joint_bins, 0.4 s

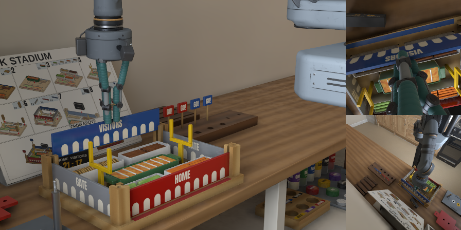R joints 0 -38 50 87 -14 48 -4, 563 261 142, 2 0 -100, 50 -87 1, 11. Torso joints 912. Base. Camera -331 953 456, 68 -68 -27, -71 -71 0

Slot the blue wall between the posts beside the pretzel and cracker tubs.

129 127 143 128 132 111 134 12 128 128 128 128
